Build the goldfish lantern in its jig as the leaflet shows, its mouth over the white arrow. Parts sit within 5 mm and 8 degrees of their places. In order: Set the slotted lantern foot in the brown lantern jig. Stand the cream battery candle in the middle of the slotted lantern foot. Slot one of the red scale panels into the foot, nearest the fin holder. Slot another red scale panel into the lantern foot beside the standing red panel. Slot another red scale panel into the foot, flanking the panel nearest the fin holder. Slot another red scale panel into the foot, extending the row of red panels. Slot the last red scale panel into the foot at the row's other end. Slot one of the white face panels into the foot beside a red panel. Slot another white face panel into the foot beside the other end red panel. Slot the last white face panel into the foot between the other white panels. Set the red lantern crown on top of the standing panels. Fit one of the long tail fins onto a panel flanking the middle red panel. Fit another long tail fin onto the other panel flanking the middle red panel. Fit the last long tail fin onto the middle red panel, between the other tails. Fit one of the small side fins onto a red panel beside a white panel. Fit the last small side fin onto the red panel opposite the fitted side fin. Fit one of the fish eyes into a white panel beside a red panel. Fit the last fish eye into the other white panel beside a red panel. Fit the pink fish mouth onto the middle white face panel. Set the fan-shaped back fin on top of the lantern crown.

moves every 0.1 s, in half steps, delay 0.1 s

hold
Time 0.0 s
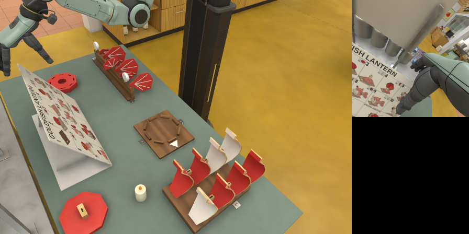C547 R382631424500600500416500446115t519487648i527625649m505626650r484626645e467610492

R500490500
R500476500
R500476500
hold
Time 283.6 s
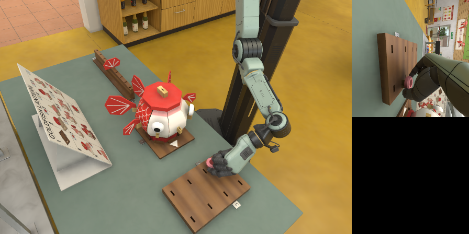C547 R548692371438571534456504410026t519525649i519587650m508554576r487552568e580630463

Rt500496500i500504500
Ri500502500m500499503r500499503
Rm500499508r500498507
Rm500498509r500497508
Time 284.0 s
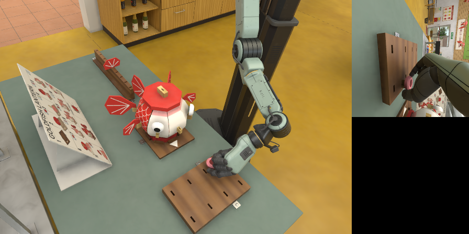C547 R548692371438571534456504410030t519522649i519590650m508553578r487551570e580630463

Rm500500507r500498507
Ri500501500m500500505r500499505
Rm500500504
hold
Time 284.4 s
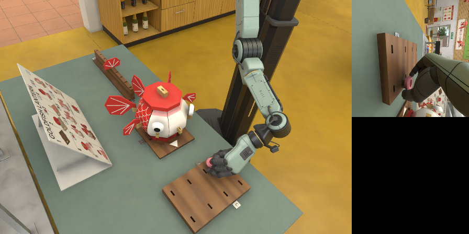C547 R548692371438571534456504410031t519522649i519591650m508552589r487548579e580630463

Rt500498500i500501500
R501500503502492501500t500495500i500505500
R501500503502482501500t500495500
R501502505502472504500
R500500507501464505500
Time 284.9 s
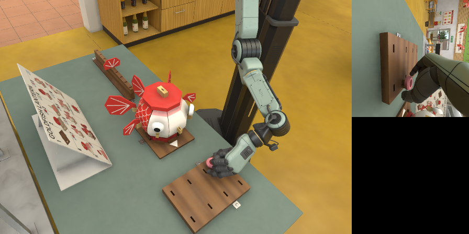C547 R548692371435570530462505408037t519518649i519595650m508552589r487548579e580632466

R501502510501456505500
R501502510502450508500
R501502510499448509500
R498502511499448509500
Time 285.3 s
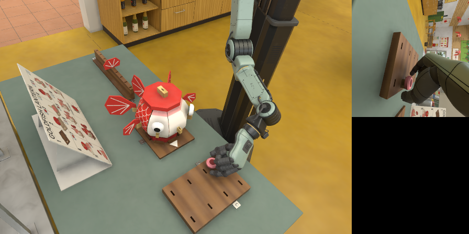C547 R548692372425566505499506400038t519517649i519596650m508552589r487548579e575642486

R498502511499448506500
R497502510499452506500
R496502507497458505500
R497502505498462503500
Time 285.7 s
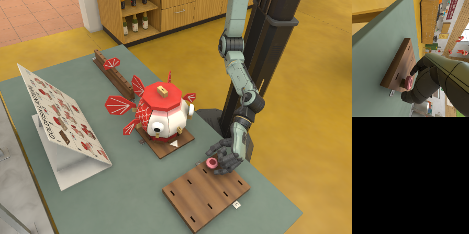C547 R548692373424562479531506405038t519516649i519596650m508552589r487548579e572646498

R497502505498468503500
R497502505496472502500
R497502505496474502500
R497502505498476503500
